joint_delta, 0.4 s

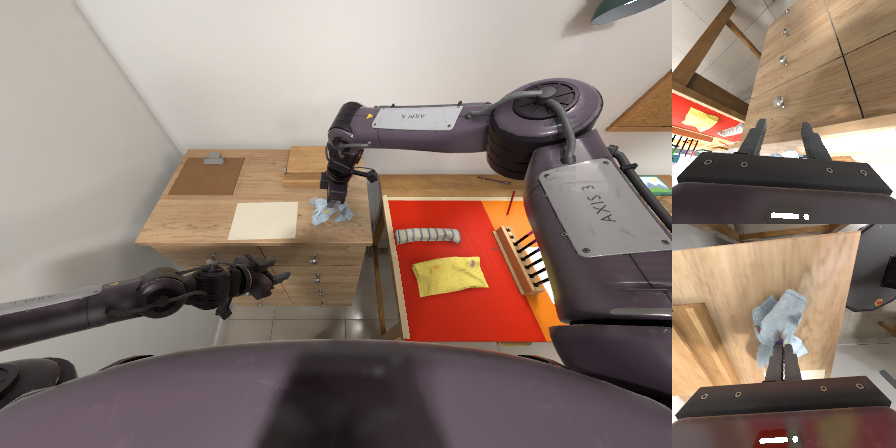R joints 98 7 -117 70 -56 19 67, 567 17 969, 4 19 -98, -100 -1 -4, 2. L joints 47 81 -95 133 -9 -28 66, 371 163 915, 49 -40 -77, 64 77 0, 50. Torso joints 810. Base. Head 0 56. Camera 127 2 1509, 56 0 -83, 0 -100 0

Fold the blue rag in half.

R480503500518499488510499 B500500500 E499500
